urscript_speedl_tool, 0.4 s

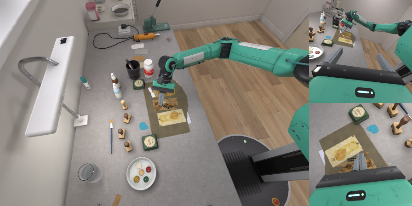R 15 646 391, -17 80 -57, -98 -6 19, 0. L 165 501 -63, 6 18 98, 98 -21 -2, 110. Camera 706, -2 85 52, 100 3 0

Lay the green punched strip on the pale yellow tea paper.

speedl(in_tool([0.029, -0.016, 0.021, -0.38, 0.00, 0.58]), a=5) # right
rq_move(254) # right
speedl(in_tool([0.001, 0.001, 0.002, 0.00, 0.00, 0.00]), a=5) # left
rq_move(0) # left
